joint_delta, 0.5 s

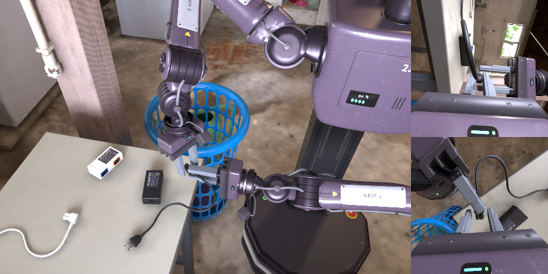R joints 31 126 -43 132 -57 23 56, 291 -422 869, 7 12 -99, 86 -50 0, 34. L joints 51 -9 -99 78 8 4 142, 300 -405 860, -2 -100 -1, -1 -1 100, 13. Torso joints 608. Camera 806 -259 1532, -68 -15 -72, -22 98 0

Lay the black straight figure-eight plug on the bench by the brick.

R500500500500500500500466 L500499500500499499501517
